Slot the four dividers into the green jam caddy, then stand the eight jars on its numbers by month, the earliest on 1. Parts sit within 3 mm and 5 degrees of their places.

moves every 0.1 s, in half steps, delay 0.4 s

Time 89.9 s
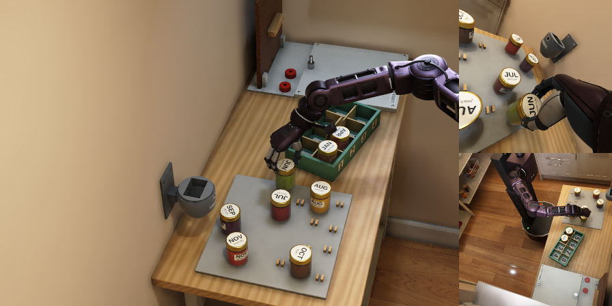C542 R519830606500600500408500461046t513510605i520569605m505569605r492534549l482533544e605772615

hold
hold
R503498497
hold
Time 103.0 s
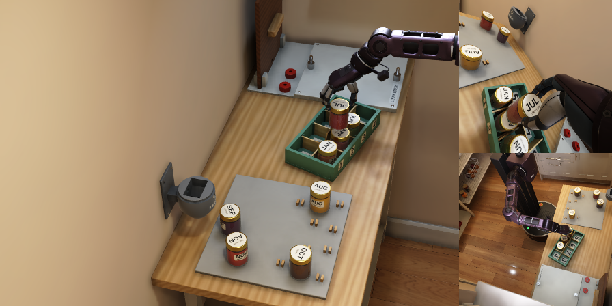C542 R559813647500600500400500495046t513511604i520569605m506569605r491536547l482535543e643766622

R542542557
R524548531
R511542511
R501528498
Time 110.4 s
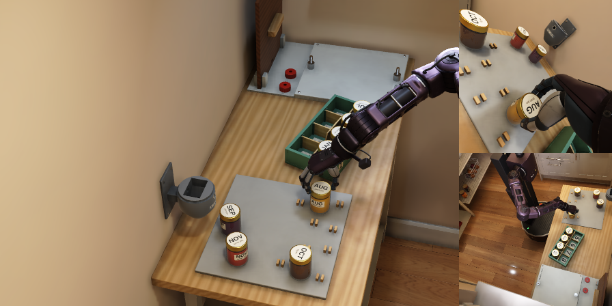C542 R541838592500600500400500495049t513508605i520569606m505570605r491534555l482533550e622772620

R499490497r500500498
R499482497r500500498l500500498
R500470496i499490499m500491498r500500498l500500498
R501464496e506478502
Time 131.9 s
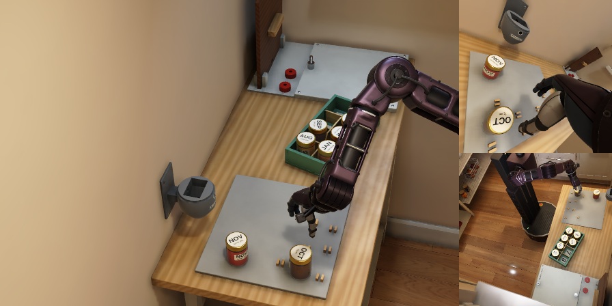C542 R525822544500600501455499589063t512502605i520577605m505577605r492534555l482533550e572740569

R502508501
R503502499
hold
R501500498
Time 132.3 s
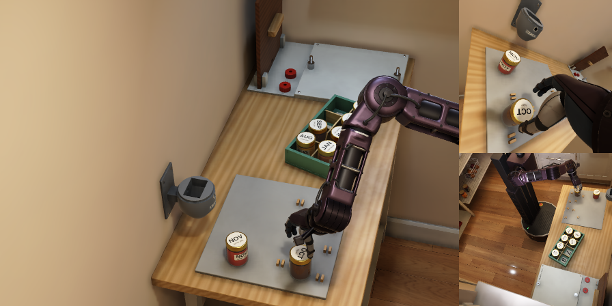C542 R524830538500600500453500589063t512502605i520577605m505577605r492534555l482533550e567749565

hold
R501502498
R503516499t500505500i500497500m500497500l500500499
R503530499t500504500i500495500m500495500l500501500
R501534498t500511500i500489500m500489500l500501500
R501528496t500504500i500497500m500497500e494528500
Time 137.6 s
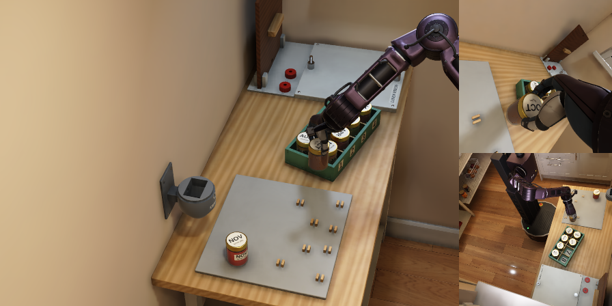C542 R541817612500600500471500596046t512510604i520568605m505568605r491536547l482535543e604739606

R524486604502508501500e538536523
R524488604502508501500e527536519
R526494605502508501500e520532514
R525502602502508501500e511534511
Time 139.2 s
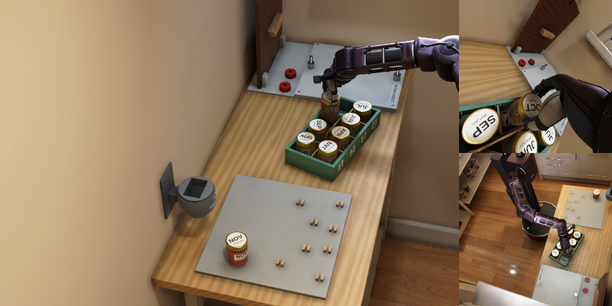C542 R555825669500600500486500599046t512510604i520568605m505568605r491536547l482535543e619763620

hold
R500494496
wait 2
Rt502519498m499490499r500501500
R501504496
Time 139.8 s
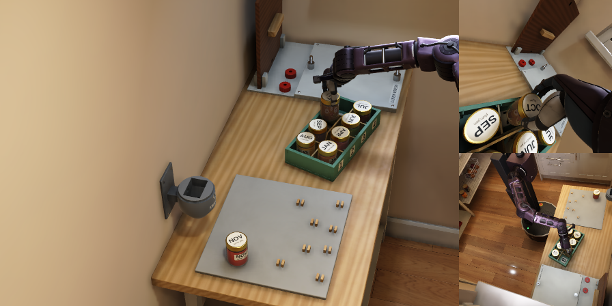C542 R554825669500600500486500599046t512510604i520568605m505568605r491536547l482535543e619763620

R501516496
R501530498
R501542498
R503546497
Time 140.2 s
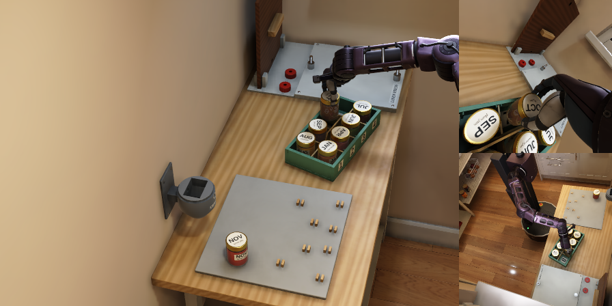C542 R554825669500600500486500599046t513510605i520568605m505568605r491536547l482535543e619763619

R503538497
R501526496499500502500
R500516496
R501508496t500510499i500495500m500495499
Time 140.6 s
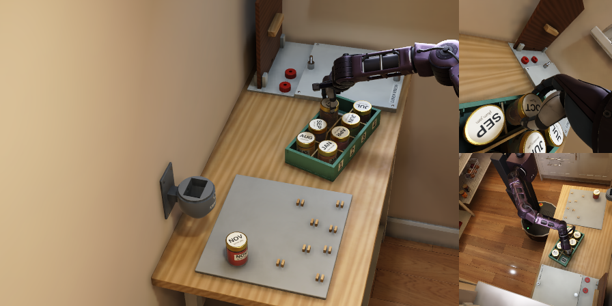C542 R554832669500600500486500599046t513510605i520568605m505568606r491536547l482535543e618766619

Rt499500500i500500501m500499500
R503498499t500498500i500502500m500502500
Rt500496500i500504500m500504500
Rt500495500i500505500m500507500r500500501l500500501
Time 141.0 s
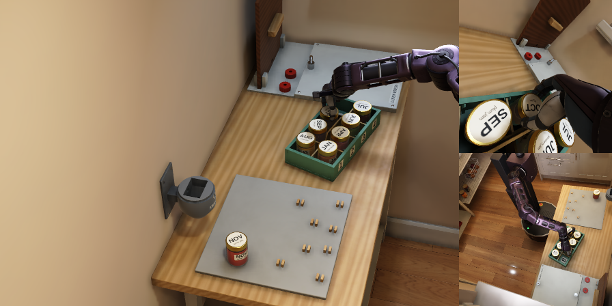C542 R554838669499600500486500599046t513510605i520568605m505568606r491536547l482535543e617770619

Ri500504500m500505500r500497503l500498504
Rt499499500r500499504l500499503
Rt499504499i500496499m501495499r500498507l501499506
R500498496501500498500t499510499i500491499
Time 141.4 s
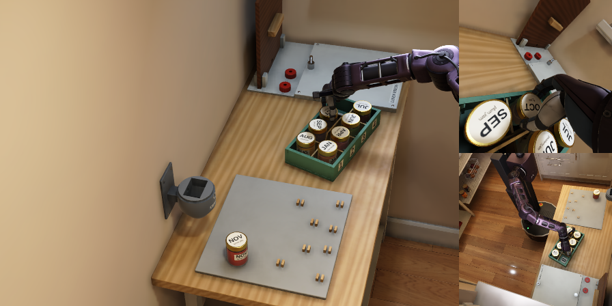C542 R554838669499600500486500599052t513506605i520572606m505571606r491536547l482535543e617770619

R498500495t500504500i500496500m500495500
R498500495t500499500i500499500m500495500
R498498495500502500500t501503500i500498500m500499500
Rt501511499i500494500m500497499r500501499l500500499
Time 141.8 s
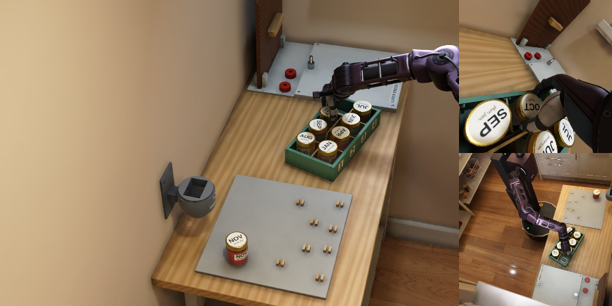C542 R554838669500600500486500599053t513506605i520572605m505572605r492534553l482533548e617770619

R501498496500500500500t501518498i499491500m500493499r500500497l500500498
Rt501519497i499490499m500492498
R501496498t502519497i499489498m500491498r500500498l501500498
R501494498m500491498r500500498l501501498
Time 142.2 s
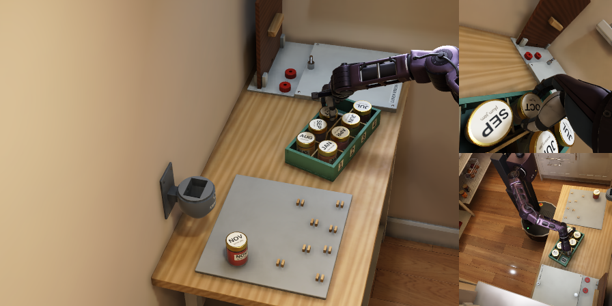C542 R554838668500600500487500599048t512508604i520569605m505569605r492533555l482533550e616770619

R501492498i499489499r500500498
R501490498r500500498l500500498
R501490496
R501492496t501519497r500500498l500500498
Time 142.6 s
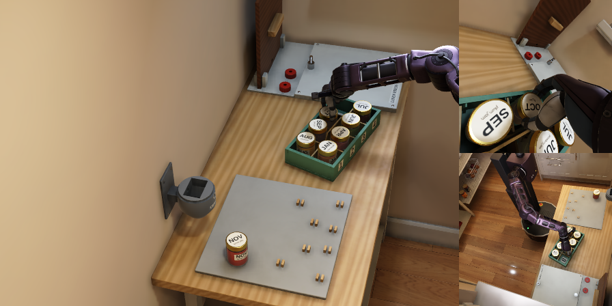C542 R554838668500600500487500599045t512510604i520568605m505568605r492534552l482533547e616770619

hold
hold
R503498499
R506498500r500501499l500501499
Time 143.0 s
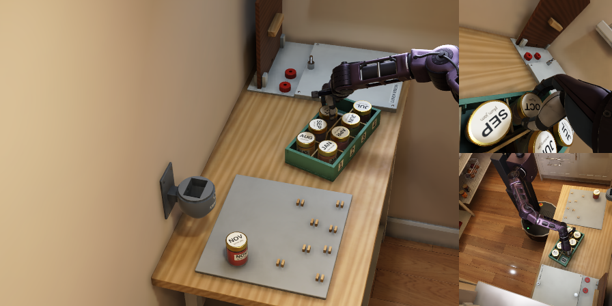C542 R554837668500600500487500599045t512510604i520568605m505568605r492534550l482534545e616770619

R506502500
R503504497t501515498i499492499m500494499
R501500496t500505500i500497500m500498500l500499500
Rt500499500i500501500m500501500r500499501
Rt500497500i500503500m500503500l500499501
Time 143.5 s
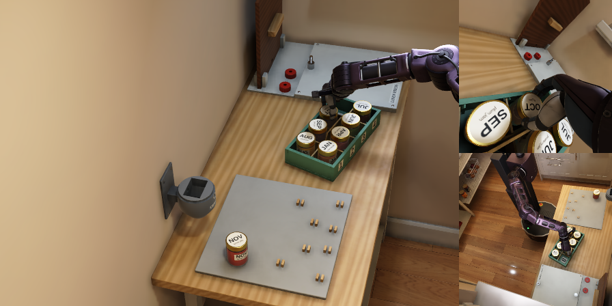C542 R554837669500600500487500599045t512510604i520568605m505568605r492534548l482534544e617770619

Rt500495500i500505500m500505500
Rt501495500i500505500m500505500r500500503l501499502
Rt501497500i500503500l501498502
Rt501499500r500499503l500500504
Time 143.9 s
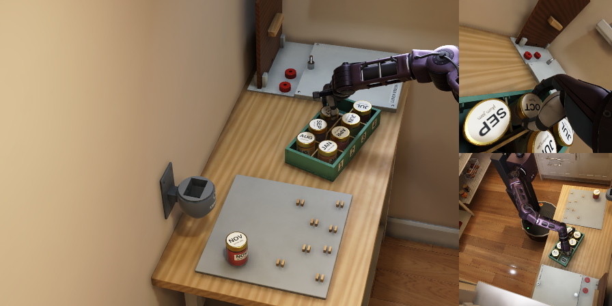C542 R555838669500600500487500599048t512509604i520569605m505569605r492534548l482534543e617770619

Rr500501503l500500503
Rt500501500r500501503
R503500499r500501503l500500501
Rl500500501
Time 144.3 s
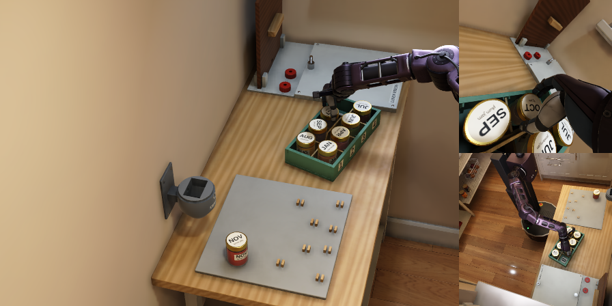C542 R555838669500600500487500599058t512504604i520574605m505574605r492533551l482533545e617770619

Rl500500501
hold
hold
R500476496
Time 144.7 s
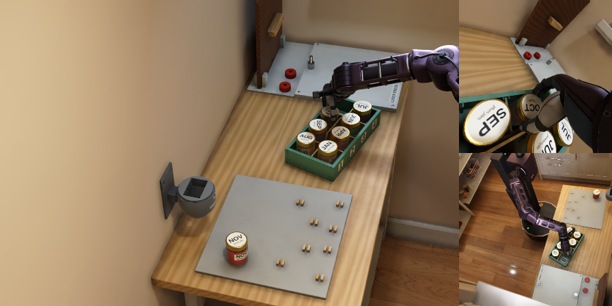C542 R555838669500600500487500599058t513504604i520574605m505574605r492534554l482533548e617770619

R495454490500498500500t500497500i500503500m500503500e506472500
R480446462500496500500
R465454430500492500500
R452468408500490500500l501500501
R446480402500488500500
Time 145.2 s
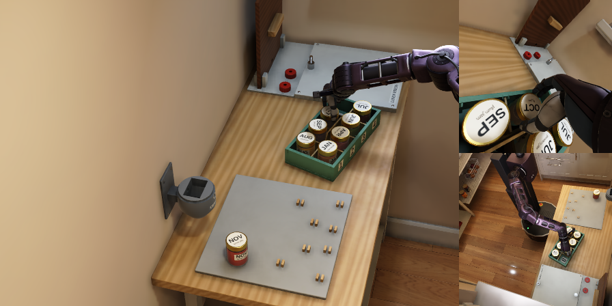C542 R555837669500600500487500599057t513504604i520574605m505574605r492534555l482533549e617769619

R443488398500488500500e463482485
R445490399500488500500e460480482
R446492397500488500500
R446492397500488500500
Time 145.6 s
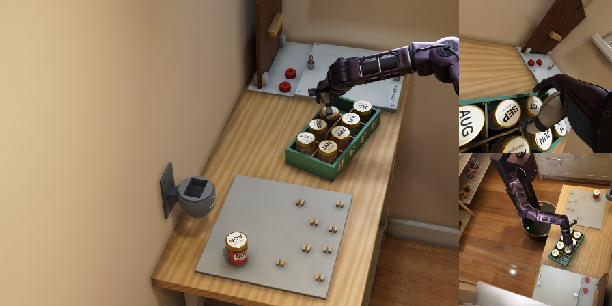C542 R548828658500600500482500598063t513502604i520577606m505577605r492534555l482533550e616763619

R446490397500486500500
R445490399500486500500e448490469
R446490397498486499500e444486463
R446492397498486499500e441474453
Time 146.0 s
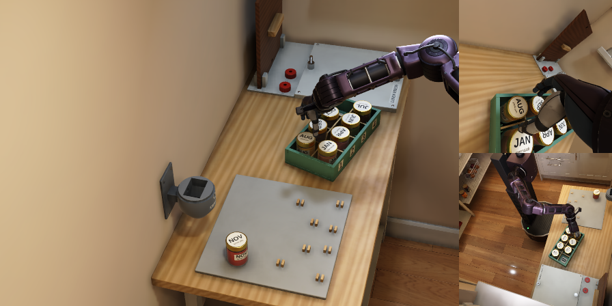C542 R537826637500600500474500597063t513501604i520577606m505577605r492534555l483533550e608760615

R446490397500486500500e439478448
R445490399500486500500e441490447
R444490397499486502500e442488441
R445492399499486502500e443482433
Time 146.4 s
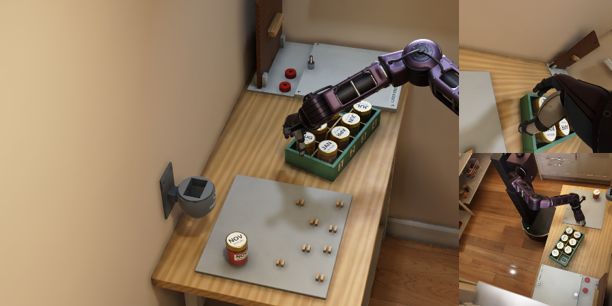C542 R525824617500600500465500594063t513501604i520577606m505577605r492534555l483533550e597758609

R445490399500486500500
R446490397500488500500
R446490397500488500500
R445492399500488500500
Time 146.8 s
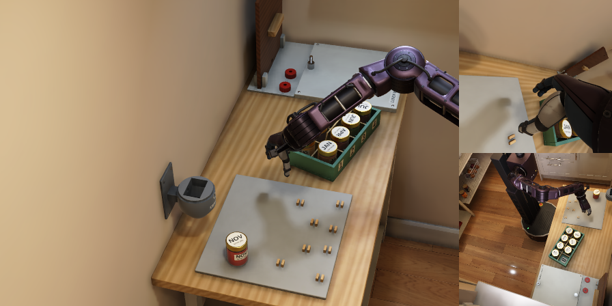C542 R514823596500600500456500590063t513501604i520577606m505577605r492534555l483533550e584755598

R445496399500488500500
R445502399501488503500e460542420
R450516408501488503500e466564427
R460534422499492502500e473578432
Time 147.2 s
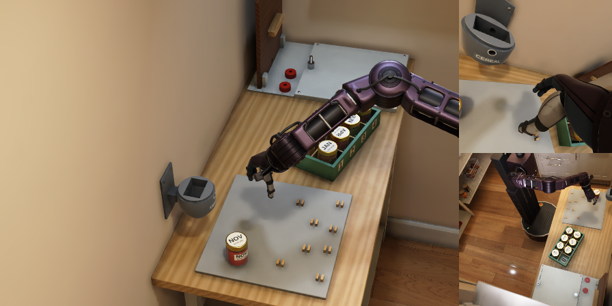C542 R502821576500600500448500585063t513501604i520577606m505577605r492534555l483533550e573755583

R476544452500496500500
R492544477
R500530496501498503500
R503516499499498502500
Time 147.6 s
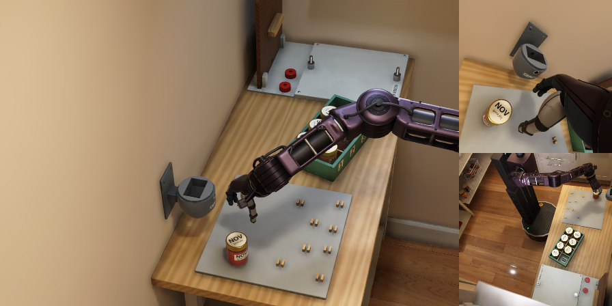C542 R490821556500600500441500580063t513501604i520577605m505577605r492534555l483533550e565764567

R502504501
hold
hold
hold
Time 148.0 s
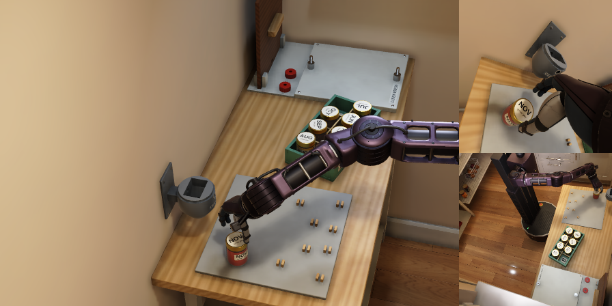C542 R487830550500600500439500579063t513501604i520577605m505577605r492534555l483533550e563773560

R501514498t500503500i500499500m500499500e501520498
R501530498t500509500i499497500m500496500r500500499l500500499e501534496
R503536497t500511500i500490500m500489500r499500500l499500500e501534496
R503528499t500503500i500499500m500498500
R503518499t500509500i500495500m500495500r500500499l500500499
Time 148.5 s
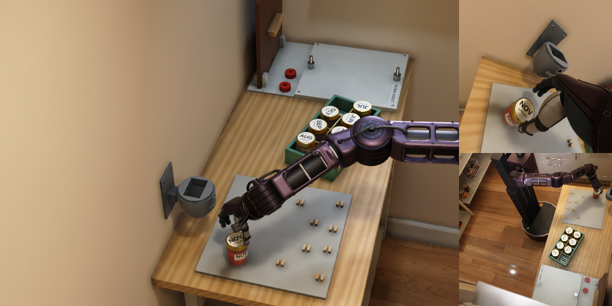C542 R487830550500600500439500579063t513501604i520577605m505577605r492534555l483533550e563773560

R501510498t500499500i500496500m500499500r500500501l501500500
R501504498i500496500m500499500
Rt500504500i500499500m500498500r500500501
Rt501513499i499498500m500495499r500500498l500501498
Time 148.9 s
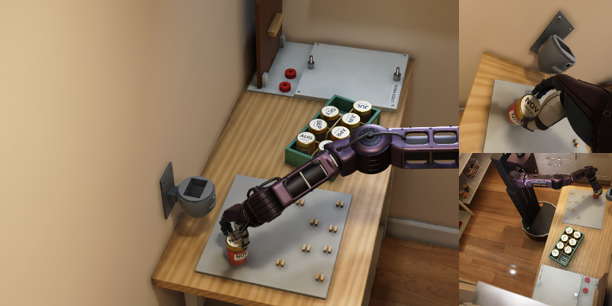C542 R487836550500600500439500579049t513509604i520571606m505570605r491534555l482533550e563779560

Rt501520497i499494499m500492498l500500498
Ri499493499m500491498r500500497l501500498
R500498500t501519497i499491499m500490498l501500498
R500490500r500500498
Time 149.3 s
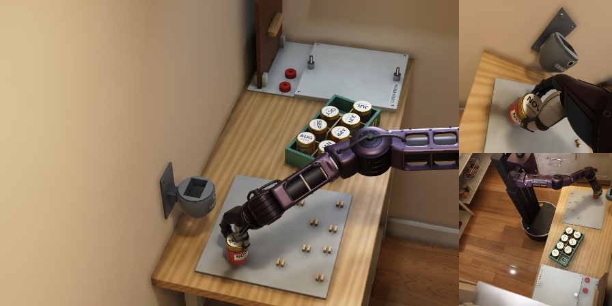C542 R487838550500600500439500579049t512509605i520570606m505570605r491534556l482533550e563780559

R501482498r500500498l500500498
R503470499r500500498l500500498
R503462497
R503464499r500500498l500500498
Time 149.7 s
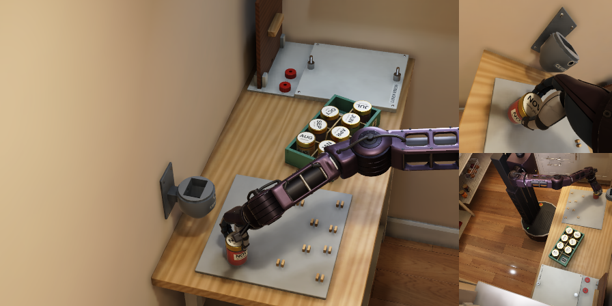C542 R487838550500600500439500579046t513512605i520570605m505570605r492534553l483533547e563780559

R501470498
R501482498
R501488498r500501498l500501499
hold
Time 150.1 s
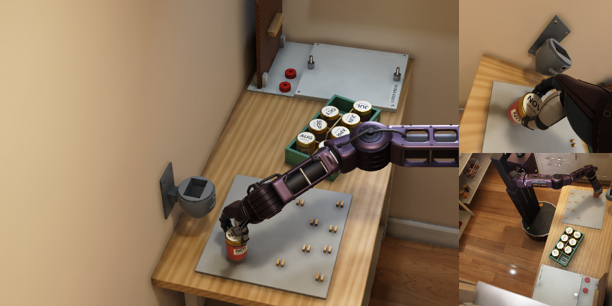C542 R487832550500600500439500579046t513512605i520570605m505570605r492534550l482533545e563778560

hold
R503496499
hold
hold
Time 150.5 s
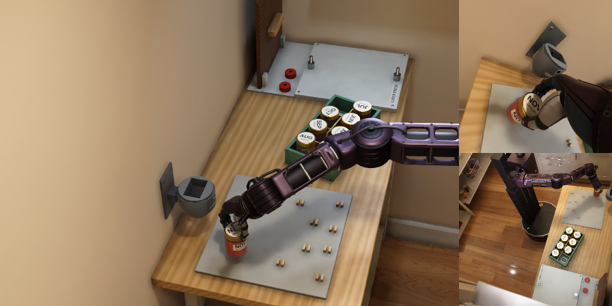C542 R487829550500600500439500579046t513512605i520570605m505570605r492534548l482534544e563775561

R509480510
R517466524
R533462554
R547470576500502500500
R555476595e542424591
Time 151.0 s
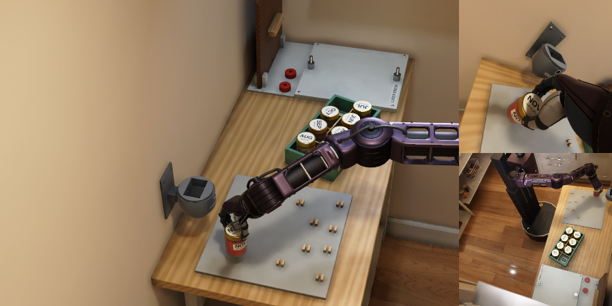C542 R487829550500600500439500579046t513512605i520570605m505570605r492535548l482534543e563775561

R558482598500502500500e546418580
R560486599e553440579
R561490597500502500500e562476584
R558488598500502500500
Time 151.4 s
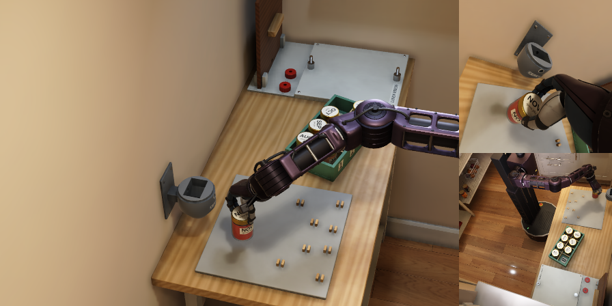C542 R493823560500600500439500579046t513512605i520570605m505570605r492535548l482534543e567770574

R560488600501502498500
R560488600501502498500
R558488598501502498500
R557488595500502500500e570490551
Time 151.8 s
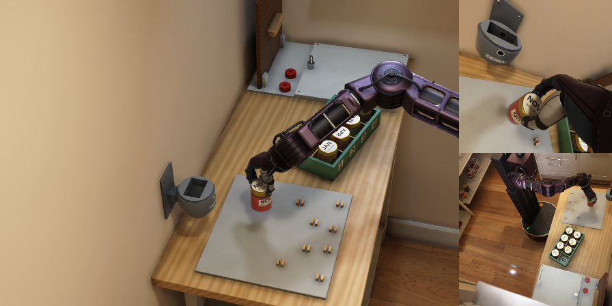C542 R505821580499600500440499580045t513512605i520570605m505570605r492535548l482534543e578758591

R559488596500504500500
R559488596
R558486600
R558488598503502499500
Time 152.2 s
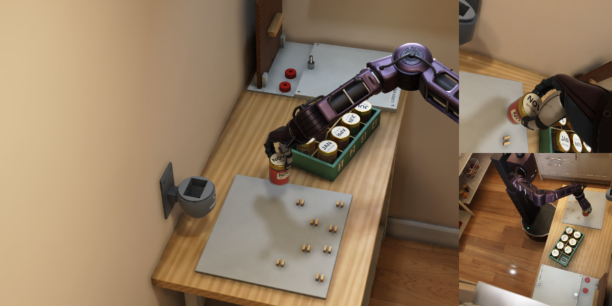C542 R517819601500600500441500581045t513512605i520570605m505570605r492535548l482534543e593757606

R558488598e567504526
R559488596500504500500e565502521
R558486598e560502517
R558488598
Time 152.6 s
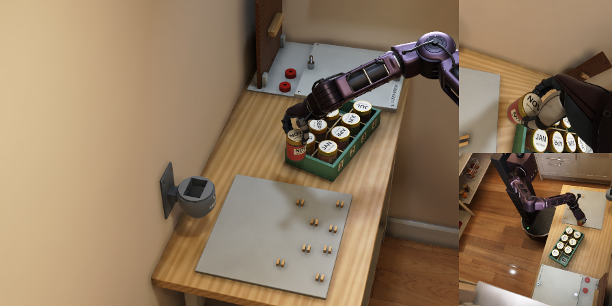C542 R529817622500600500442500582045t513512605i520570605m505570605r492535548l482534543e608757615

R558488598502502501500
R559488596
R559488596
R558492598503502499500
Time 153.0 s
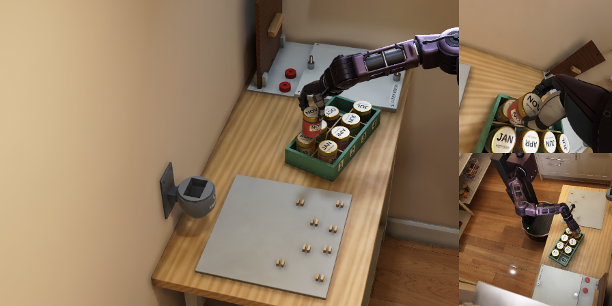C542 R541815642500600499444500583045t513512605i520570605m505570605r492535548l482534543e621758619

R555500595e510508502
R551520584500502500500
R542538568
R525548540
